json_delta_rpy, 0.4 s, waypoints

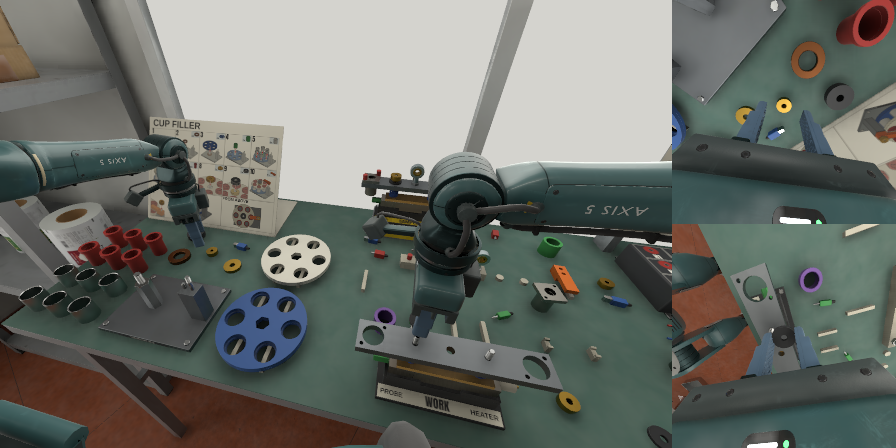R 362 -53 144, 0 0 -100, 100 -7 0, 30. L 529 452 75, 0 0 -100, 83 56 0, 48. Base. Camera 114 19 482, 78 17 -60, 22 -98 0

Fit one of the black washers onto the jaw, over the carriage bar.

{"right": {"position": {"x": -0.9, "y": 1.2, "z": -0.2}, "rotation": {"roll": 0.0, "pitch": 0.0, "yaw": -0.1}, "grip": 0.00}, "left": {"position": {"x": 0.3, "y": -0.1, "z": 0.1}}, "base": {"forward": 0.0, "left": 0.1, "turn_left": 0.0}}
